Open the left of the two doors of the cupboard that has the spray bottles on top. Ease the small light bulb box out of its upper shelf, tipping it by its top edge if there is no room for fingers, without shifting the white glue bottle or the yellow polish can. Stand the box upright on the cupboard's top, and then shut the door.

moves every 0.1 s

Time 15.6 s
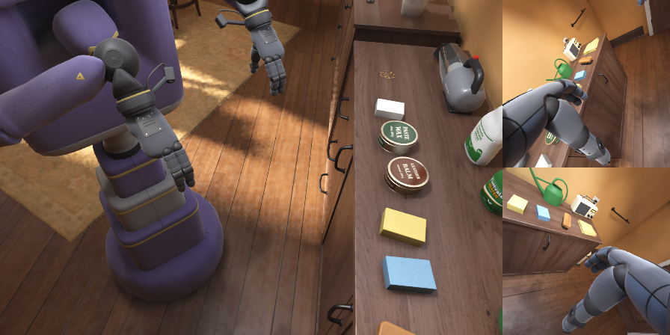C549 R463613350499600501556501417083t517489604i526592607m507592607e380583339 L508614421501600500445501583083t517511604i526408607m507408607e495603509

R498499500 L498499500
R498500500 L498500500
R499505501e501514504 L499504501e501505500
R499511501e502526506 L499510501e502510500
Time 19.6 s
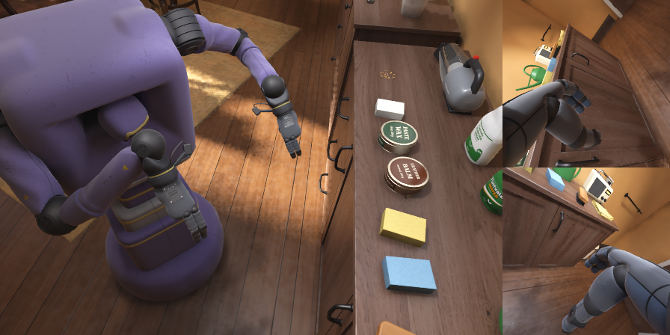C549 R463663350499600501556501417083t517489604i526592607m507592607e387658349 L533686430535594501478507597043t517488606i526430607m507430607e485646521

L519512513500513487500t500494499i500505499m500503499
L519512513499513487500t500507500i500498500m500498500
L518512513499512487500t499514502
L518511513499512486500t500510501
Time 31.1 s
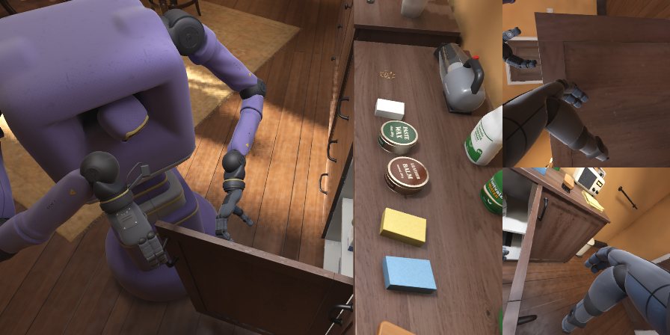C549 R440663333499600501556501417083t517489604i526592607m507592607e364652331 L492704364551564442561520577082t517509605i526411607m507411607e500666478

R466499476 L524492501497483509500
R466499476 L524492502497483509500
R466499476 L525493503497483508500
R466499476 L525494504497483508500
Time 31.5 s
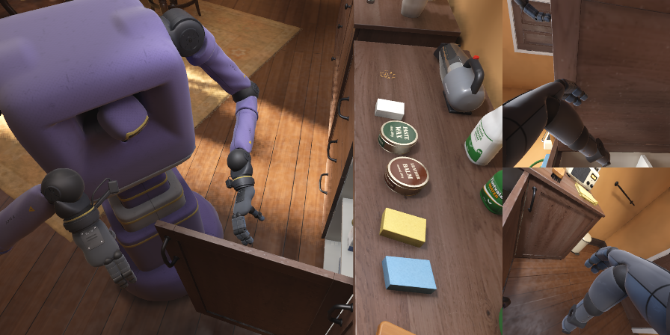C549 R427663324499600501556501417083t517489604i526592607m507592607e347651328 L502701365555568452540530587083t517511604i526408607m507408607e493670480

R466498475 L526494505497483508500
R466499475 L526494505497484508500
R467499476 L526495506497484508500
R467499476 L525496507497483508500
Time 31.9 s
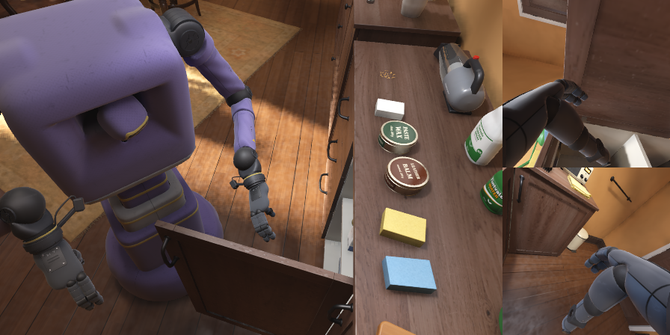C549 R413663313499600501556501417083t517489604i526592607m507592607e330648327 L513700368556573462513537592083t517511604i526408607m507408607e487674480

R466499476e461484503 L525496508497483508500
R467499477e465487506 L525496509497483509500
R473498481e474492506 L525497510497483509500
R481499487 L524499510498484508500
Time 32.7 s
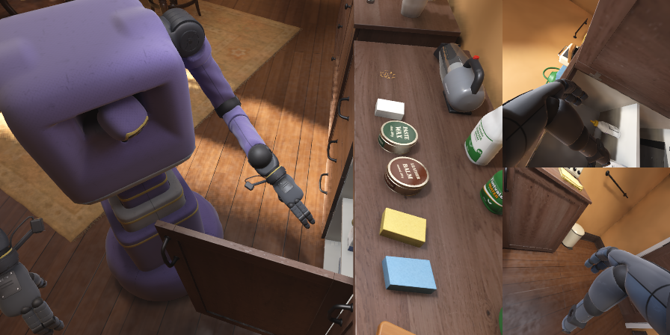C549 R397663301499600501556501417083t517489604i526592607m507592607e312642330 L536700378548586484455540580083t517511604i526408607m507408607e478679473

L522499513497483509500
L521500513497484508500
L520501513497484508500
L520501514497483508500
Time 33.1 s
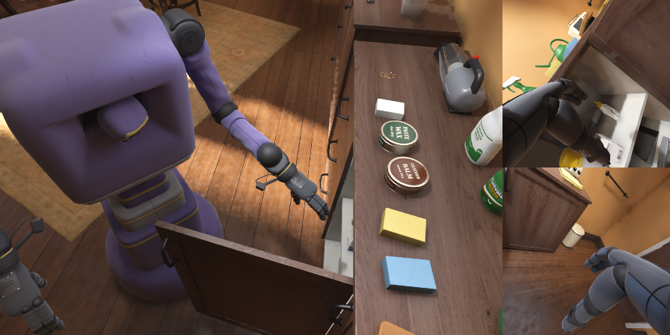C549 R397663301499600501556501417083t517489604i526592607m507592607e312642330 L545700383540591490432536563083t517511604i526408607m507408607e475681468

L519501514498483509500
L517501514498484509500
L517501514497484508500
L516502514497483508500
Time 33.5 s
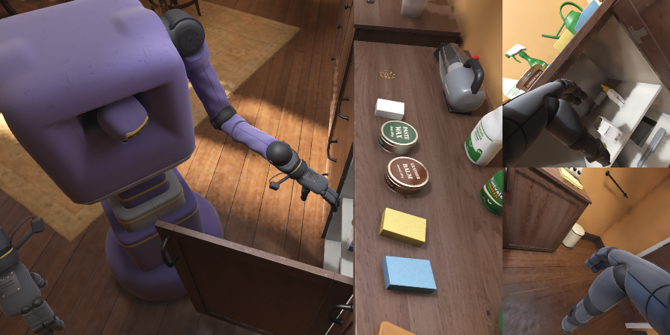C549 R397663301499600501556501417083t517489604i526592607m507592607e312642330 L552702390529596495414528543083t517511604i526408607m507408607e474681462

L516502513497483508500e507496486
L515502513498484508500e514494493
L513501512498487507500e513495495
L508501508498491505500e507497494
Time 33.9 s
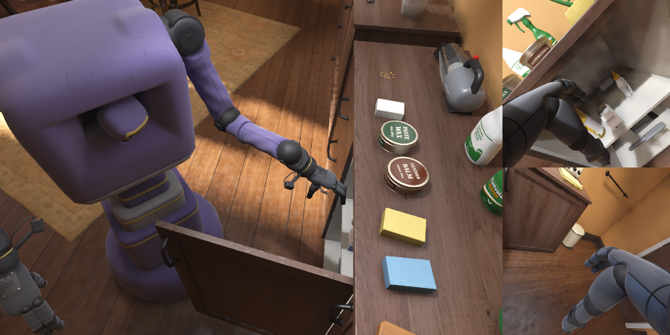C549 R397663301499600501556501417083t517489604i526592607m507592607e312641330 L558703394518598496404519522083t517511604i526408607m507408607e478680458

L504500505499495502500
hold
hold
L499498500500500500500
hold
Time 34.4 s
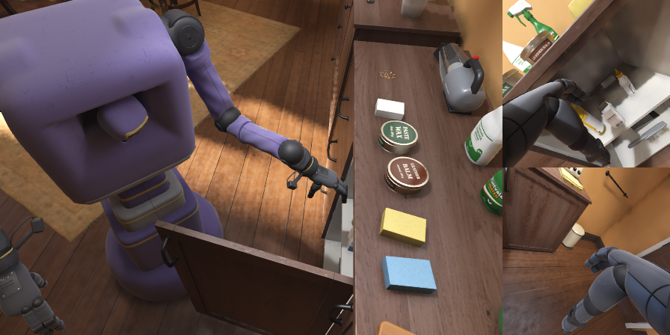C549 R397663301499600501556501417083t517489604i526592607m507592607e312641330 L558704395518598497404518519083t517511604i526408607m507408607e478679457

hold
L500499501
R499498502
R499497502 L501499501
hold
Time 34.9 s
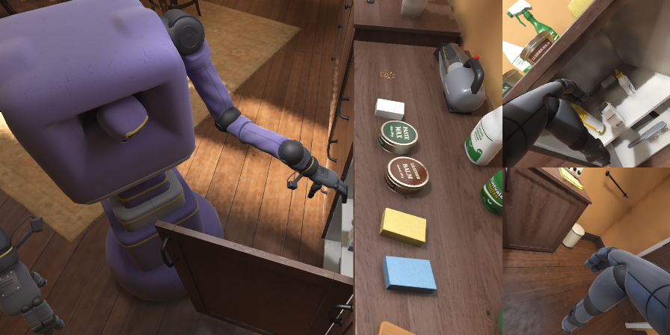C549 R397663302499600501556501417083t517489604i526592607m507592607e312641330 L558704395517598497404518519083t517511604i526408607m507408607e478679457

hold
hold
R500501501 L500500501
R500506501e503512500 L500506501e498508495
R500513501e504521499 L499514501e495517492
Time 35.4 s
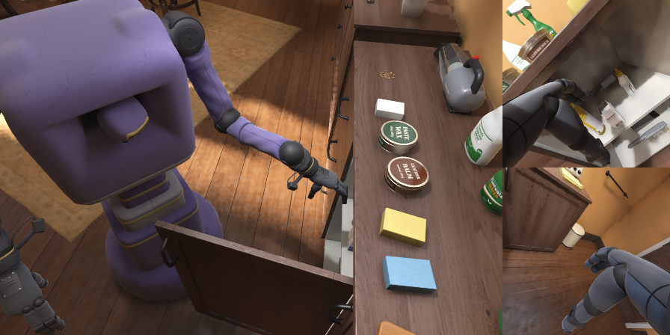C549 R397665302499600501556501417083t517489604i526592607m507592607e312643330 L559706395517598497404518519083t517511604i526408607m507408607e478680456

R500520500e504527498 L499520500501500501500e495523491
R500524499e503528499 L500523500e495524491
R499525501e502528499 L500525501e495524493
R499522501500500500500e502526498 L499524501e496524495
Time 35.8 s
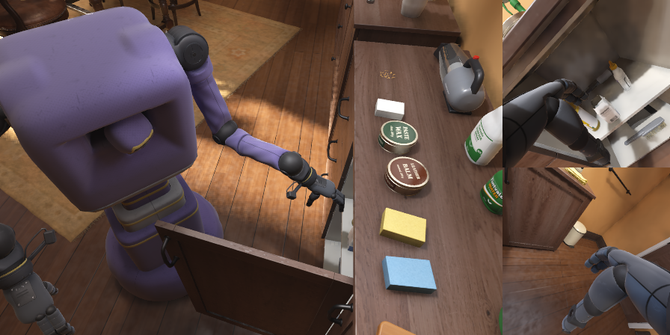C549 R397676301499600501556501417083t517489604i526592607m507592607e313655330 L559717395517599498403517520083t517511604i526408607m507408607e476691453

R499520501e503524496 L499521501e497524495
R500519501e503524496 L499519501e498524495
R500521501e503524496 L500520501e498523495
R500520501e502524496 L500520501e498523495
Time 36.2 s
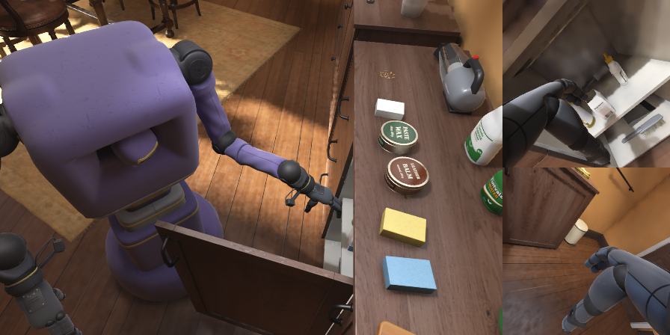C549 R398684301499600501556501417083t517489604i526592607m507592607e313665329 L558725395517599498403517520083t517511604i526408607m507408607e474701452

R499519501e502524496 L500519500e498523494
R499519501e502524496 L500519500e498523494
R499518501e503523496 L500518501e498523494
R500518501e503523496 L500518501e497523494
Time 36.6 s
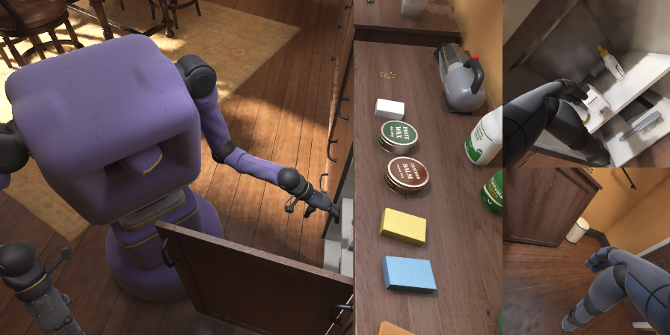C549 R397693301499600501556501417083t517489604i526592607m507592607e313675328 L559734395517599498403517520083t517511604i526408607m507408607e473711450

R500515501e503523495 L500514501e497523493
R499509501e504519494 L499509500499500500500e498520492
R499501502e503511497 L499502500e498510494
L500498501e499502496
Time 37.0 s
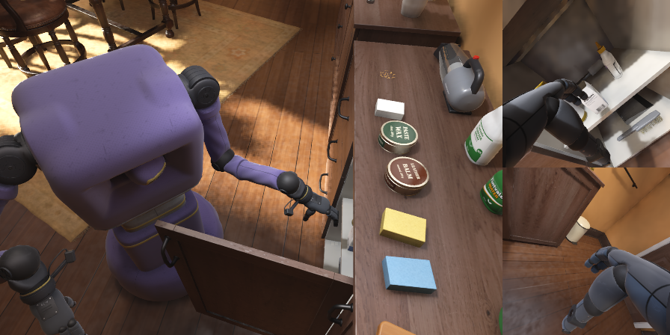C549 R397697302499600501556501417083t517489604i526592607m507592607e314683326 L558738395517599497403517519083t517511604i526408607m507408607e472719447

hold
hold
R500500500 L500500500
L501499500
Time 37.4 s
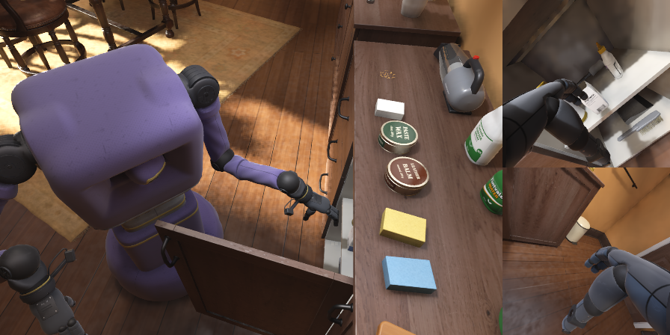C549 R397698302499600501556501417083t517489604i526592607m507592607e314683326 L559738395517599497403517519083t517511604i526408607m507408607e472719447

L510499500e514498503
L521500499500500499500e527494508
L531500498e535491506
L536500496e535489497
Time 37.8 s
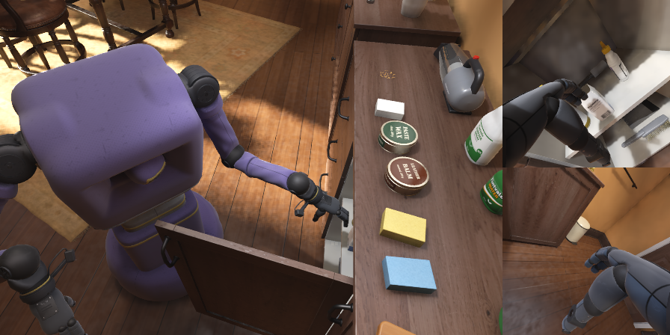C549 R397697302499600501556501417083t517489604i526592607m507592607e314683326 L567739394518598497404518519083t517511604i526408607m507408607e481717449

L538500495499501500500
L538500494
L537501494500500500500
L535501493
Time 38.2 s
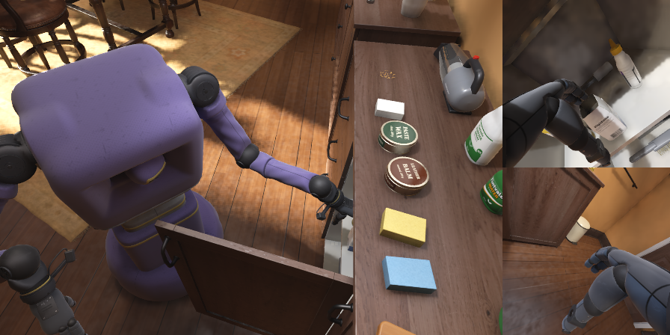C549 R397698302499600501556501417083t517489604i526592607m507592607e314683326 L585740391517598497404517520083t517511604i526408607m507408607e494711444

L531504494
L524508496
L514515498
L505521499
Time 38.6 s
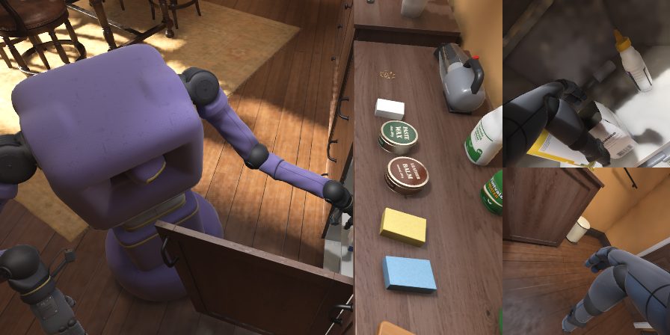C549 R397698302499600501556501417083t517489604i526592607m507592607e314683326 L594744389517598497404517520083t517511604i526408607m507408607e502706439

L500520500
L499514500
L499506501
L499501501
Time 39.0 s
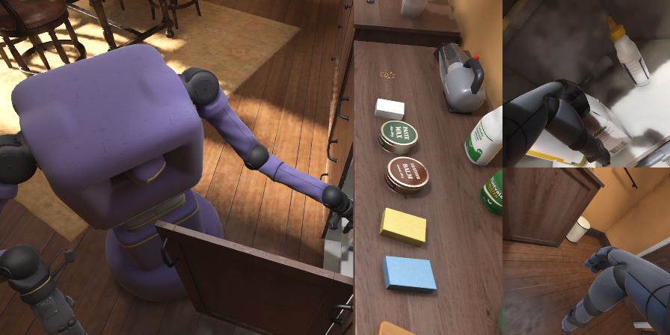C549 R397698302499600501556501417083t517489604i526592607m507592607e314683326 L594751389517598496404518520083t517511604i526408607m507408607e502706438

hold
Lt500490502i500505500m500505500
hold
hold
Lt500495500i500504500m500504500
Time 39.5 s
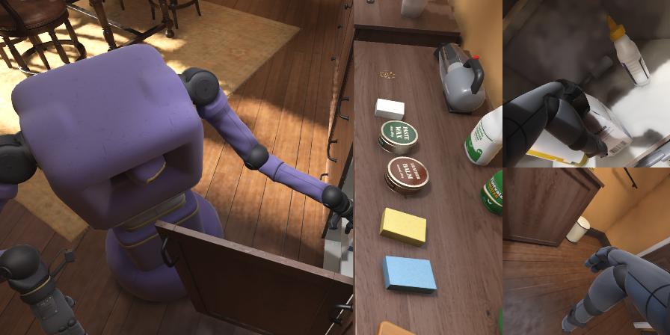C549 R397698302499600501556501417083t517489604i526592607m507592607e314683326 L594751389517598496404518520074t517502606i526413607m507413607e502706438

Lt500497500i500504500m500504500
Lt500497500i500504500m500504500
Lt500496500i500504500m500504500
Lt500496500i500504500m500504500
Li500504500m500504500
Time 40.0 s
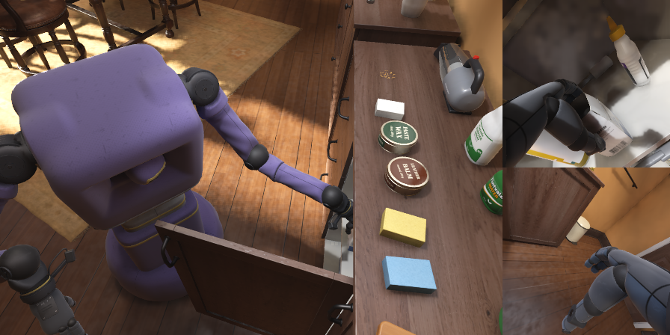C549 R397698302499600501556501417083t517489604i526592607m507592607e314683326 L594751389517598496404518520063t517497606i526418607m507418607e502706438

Lt500496500i500504500m500504500
Li500505500m500505500
Lt500501500i500499500
Lt500498500i500502500m500501500
Lt500491500i500505500m500502500
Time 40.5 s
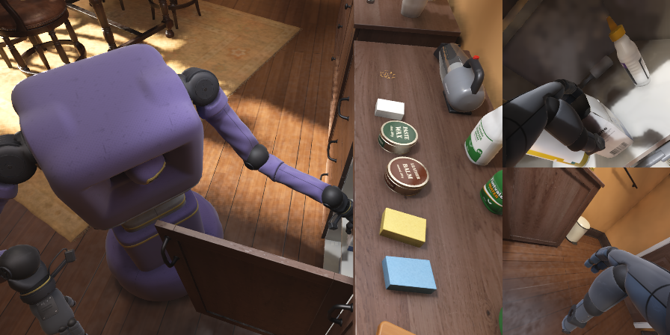C549 R397698302499600501556501417083t517489604i526592607m507592607e314683326 L594751389517598496404518520059t517496606i526421607m507421607e502706438

Lt501484500i500509500m500504500
Lt501484499i500510499m500505500
L499498501t501485499i500512499m500506500
L498496501m500507500
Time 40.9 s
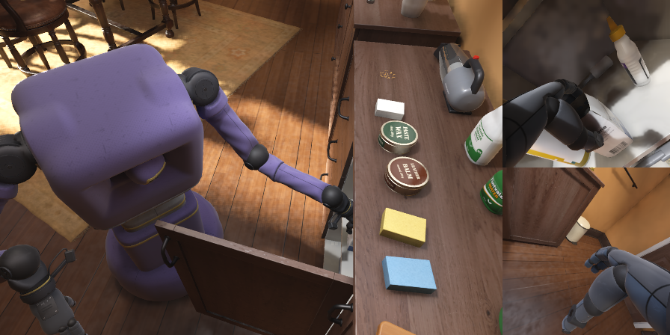C549 R397698302499600501556501417083t517489604i526592607m507592607e314683326 L594750389517598497404518520055t517493606i526422607m507422607e502706438

L497492500
L496488500
L495486501
L495487501
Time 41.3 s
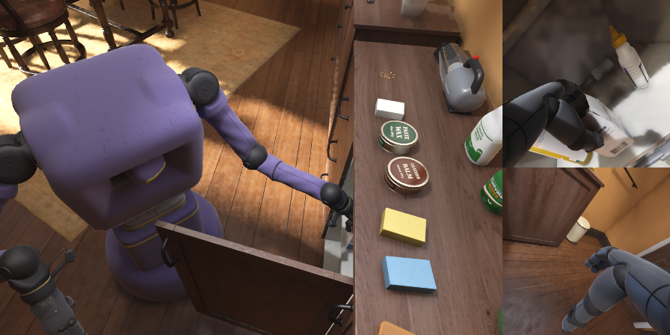C549 R397698302499600501556501417083t517489604i526592607m507592607e314683326 L593747389517598496404518520055t517493606i526422607m507422607e501707439

L496490501
hold
hold
hold
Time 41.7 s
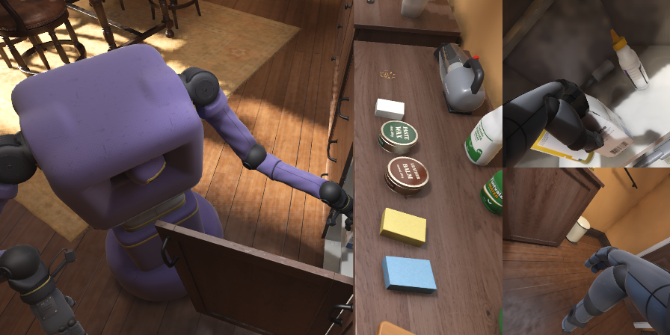C549 R397698302499600501556501417083t517489604i526592607m507592607e314683326 L592745389517598496404518520055t517493606i526422607m507422607e500707440

L490496501
L480494501
L470493501
L465492501
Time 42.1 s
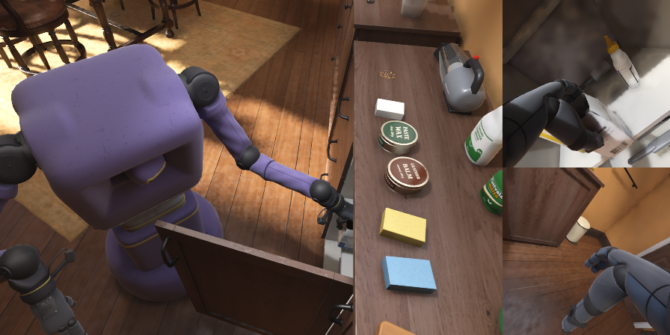C549 R397698302499600501556501417083t517489604i526592607m507592607e314683326 L582743390517598496404518520055t517493606i526422607m507422607e495711442

L463492502
L463492502
L463492502e482508516
L463492501e486506519
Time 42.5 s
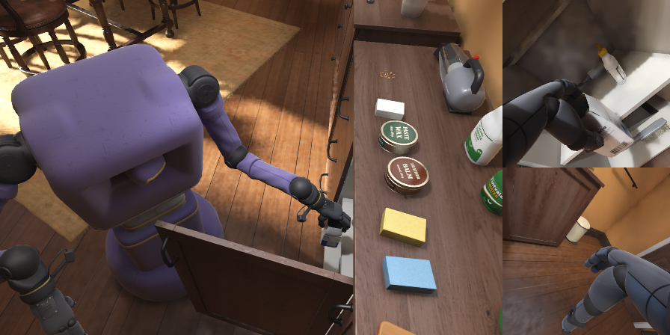C549 R397698302499600501556501417083t517489604i526592607m507592607e314683326 L566739390518598497404518520055t517493606i526422607m507422607e484716448

L463492502e485505517
L464493501e488503517
L471494501e491502514
L479495502
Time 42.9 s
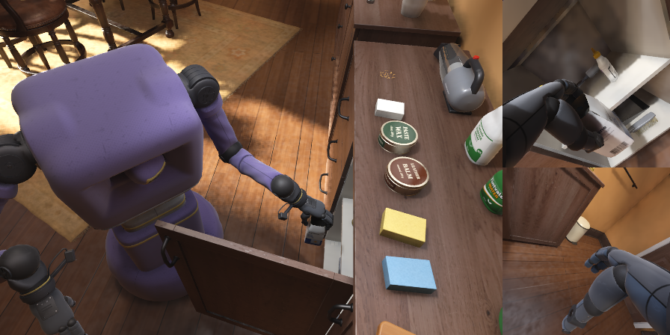C549 R397698302499600501556501417083t517489604i526592607m507592607e314683326 L553737390518598497404518520055t517493606i526422607m507422607e479717455

L488497501
hold
hold
hold
hold
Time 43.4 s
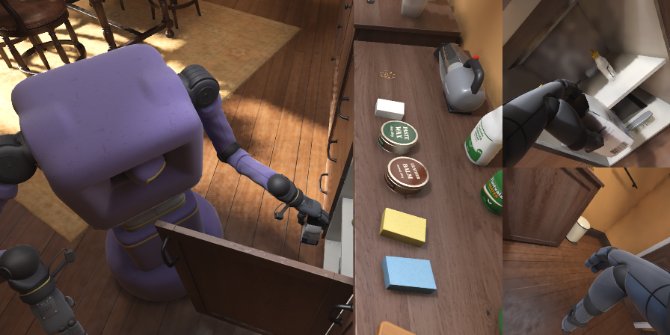C549 R397698302499600501556501417083t517489604i526592607m507592607e314683326 L551737390517598497404518520055t517493606i526422607m507422607e477718456

R499495501e501498501 L500494500e498497496
R499488501499500499500e501493503 L500487500e494492493
R499481502e502488504 L500481501499500499500e492485491
R499477502e504484504 L500477501e492481492
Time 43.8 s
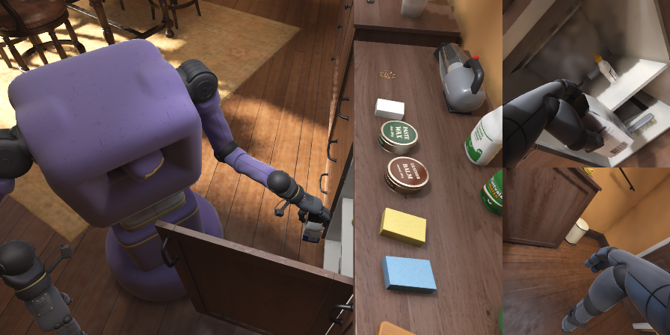C549 R397692302500600500556500417083t517489604i526592607m507592607e314680327 L551731390518598496404518520055t517493606i526422607m507422607e475715454

R499473501e505481502 L499472501e494479491
R500473501e505481502 L499473500e495479491
R500476501e504482503 L500476500e496479493
R500480501e502482505 L500480500e497478495
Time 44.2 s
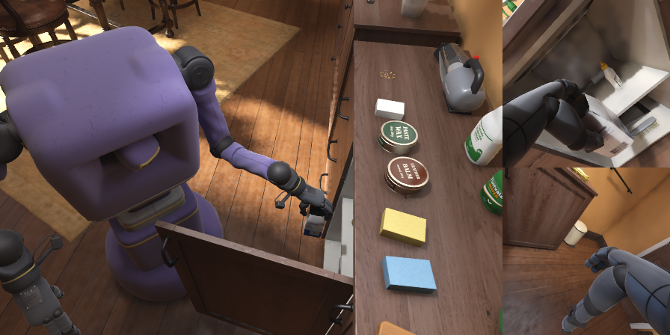C549 R397681302500600500556500417083t517489604i526592607m507592607e316671328 L551720390518598496404518520055t517493606i526422607m507422607e472706451

R500479501e503481504 L500478501e496477495
R499478501e503481504 L500477501e496477495
R499479501e502481504 L500479501e497477496
R500480501e502481504 L499480501e497478497
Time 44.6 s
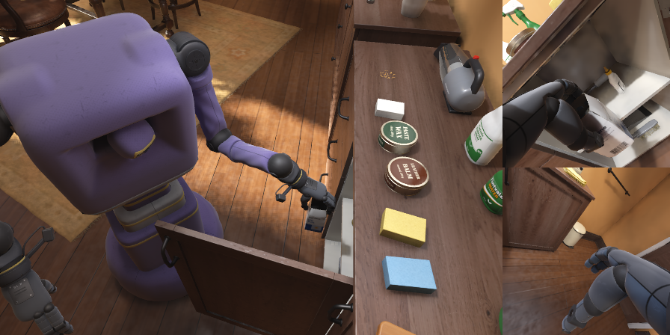C549 R397673302500600500556500417083t517489604i526592607m507592607e316663330 L551712390518598496404518520055t517493606i526422607m507422607e470696449

R500479501e503482504 L499480501e497478496
R500478500e503482504 L500478500e497478495
R500480500e503482504 L500479500e497477496
R500479501e503481504 L500479501e497477496
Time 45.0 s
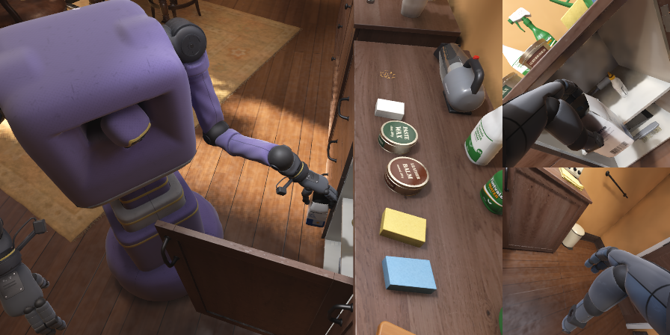C549 R397665302500600500556500417083t517489604i526592607m507592607e317655332 L551704390518598496404518520055t517493606i526422607m507422607e469686448

R499479501e503481504 L500480501e496477495
R500482501e503482505 L500482501e496477495
R500487500500500501500e502484506 L499486500e495478496
Re503492504 Le496486495
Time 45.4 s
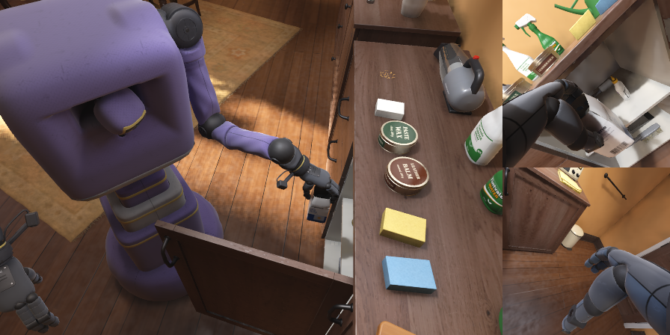C549 R397658302500600500556501417083t517489604i526592607m507592607e317647335 L551697390518598496404518520055t517493606i526422607m507422607e467677447

hold
hold
L500497501500500500500
hold
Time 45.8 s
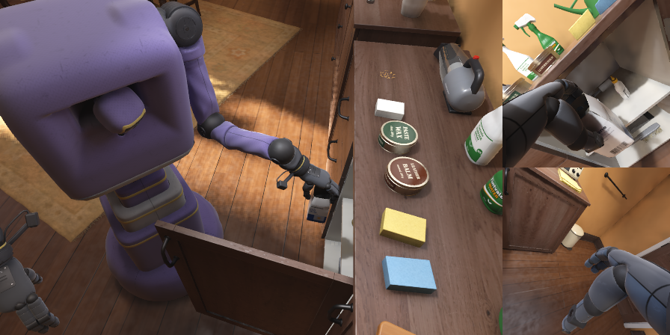C549 R397658302499600501556501417083t517489604i526592607m507592607e318647335 L551697390518598496404518520055t517493606i526422607m507422607e466676446

L500497501
L501492507e506500506
L503484516e515500519
L506475527500499500500e524499532
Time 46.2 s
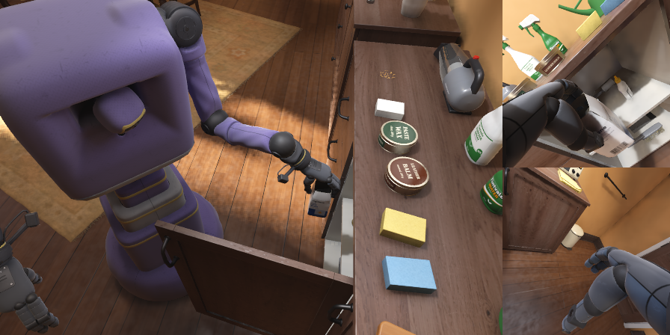C549 R397658301499600500556501417083t517489604i526592607m507592607e318646335 L552693395518598496404518520055t517493606i526422607m507422607e468676450

L507468535500498501500e529496538
L507464538e524495532
L508463538500499500500e517495522
L508464538500498500500e514495516
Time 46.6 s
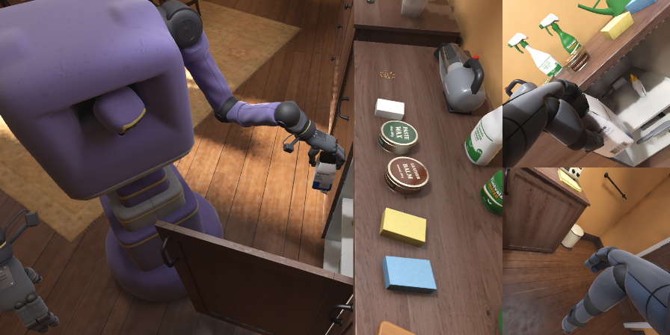C549 R397658302499600500556501417083t517489604i526592607m507592607e317646335 L555680408518598497403518518055t517493606i526422607m507422607e478674464

L508463538
L508463538500498501500
L508463539
L508463538500499500500
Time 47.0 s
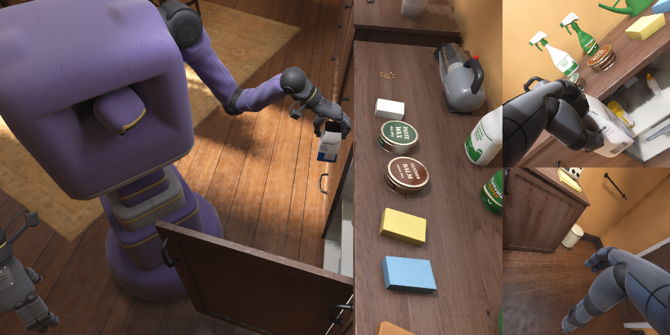C549 R397658302499600500556501417083t517489604i526592607m507592607e318646335 L558662427517598497403517515055t517493606i526422607m507422607e484671470

L508463538501498500500
L508462538
L508463538500498500500
L510465538
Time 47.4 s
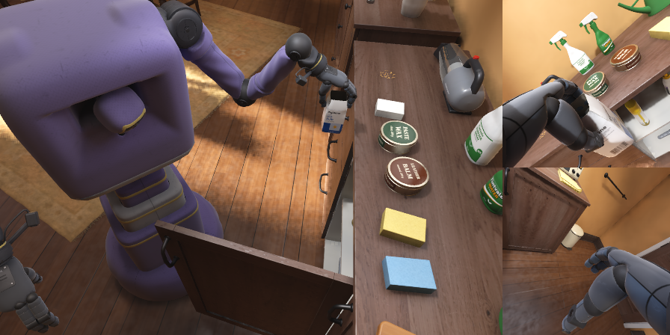C549 R397658302499600500556501417083t517489604i526592607m507592607e318646335 L562647443517598498402517513055t517493606i526422607m507422607e493666475

L513469537500498500500
L519475535
L526482534
L532489532
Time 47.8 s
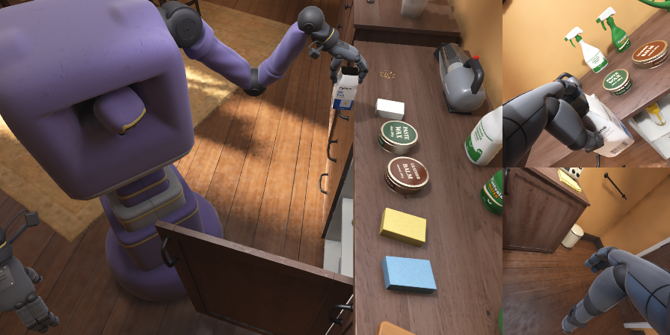C549 R397658302499600500556501417083t517489604i526592607m507592607e318646335 L572638458517599498402517512055t517493606i526422607m507422607e501659480

L537494531
L541497530
L543499530
L543500529
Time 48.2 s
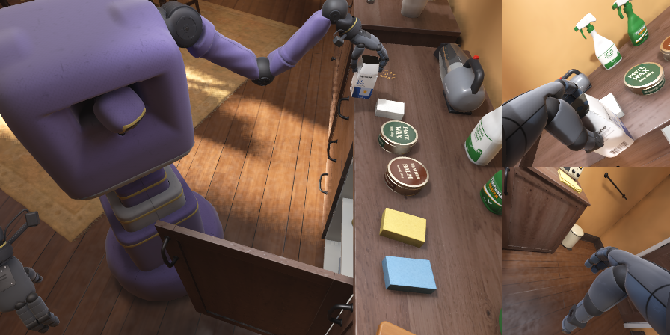C549 R397658302499600500556501417083t517489604i526592607m507592607e318646335 L590637471516599498402517512055t517493606i526422607m507422607e507651484

L542500529
L542500529501499499500
L541500528
L535503525
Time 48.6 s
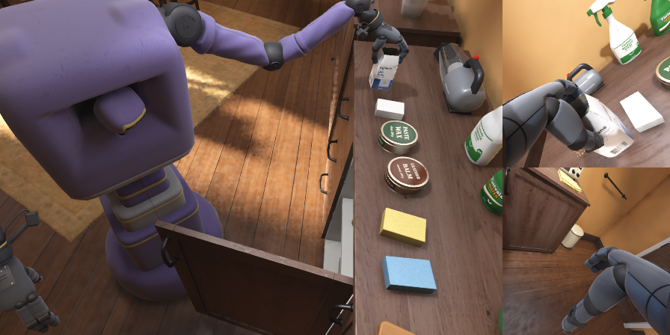C549 R397658302499600500556501417083t517489604i526592607m507592607e318646335 L606638481517599498402517512055t517493606i526422607m507422607e515639487

L526508519
L515513511
L506516505
L501519501
